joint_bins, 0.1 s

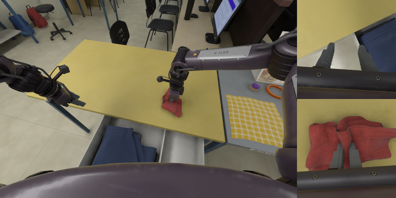R joints 101 24 -124 88 -60 11 78, 518 -137 168, 0 0 -100, 97 -25 0, 10. L joints 79 87 -76 121 -74 5 81, 430 324 289, 25 -23 -94, -69 -72 -1, 47. Torso joints 694. Base. Head 0 55. Camera 127 2 739, 57 0 -82, 0 -100 0

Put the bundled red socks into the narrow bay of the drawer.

131 130 129 132 126 127 129 11 128 128 128 128 128 128 128 108 128 128 128 128 128 128
